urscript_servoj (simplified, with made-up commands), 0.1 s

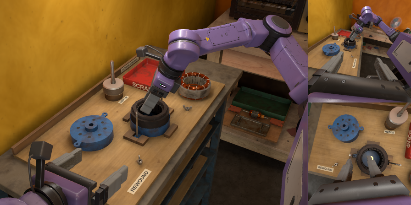R joints 120 55 78 114 64 93 19, 524 -185 127, 43 8 -90, 20 -98 1, 44. L joints 143 54 36 95 37 -84 112, 489 159 221, -11 -95 -28, -99 11 3, 94. Torso joints 619. Camera 243 531 682, 28 -76 -58, -93 -36 2
right: servoj([2.1027, 0.9671, 1.3572, 1.9916, 1.1191, 1.6193, 0.3385])
right: rq_move(134)
left: servoj([2.4948, 0.9482, 0.6233, 1.6590, 0.6539, -1.4607, 1.9532])
left: rq_move(0)
set_torso([0.619])

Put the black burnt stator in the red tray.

right: servoj([2.0329, 0.9893, 1.3239, 2.0515, 1.0717, 1.5357, 0.4147])
left: servoj([2.4958, 0.9490, 0.6228, 1.6599, 0.6533, -1.4600, 1.9531])
